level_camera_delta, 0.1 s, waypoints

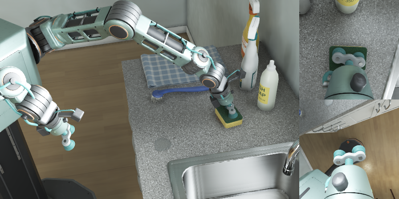R -283 813 799, 23 94 26, 10 24 -97, 40. L 219 1002 1075, 41 91 6, 11 1 -99, 40. Camera 1033, -5 65 76, 100 7 0

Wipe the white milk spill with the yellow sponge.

R500500501500500500500 L484505530497500527500
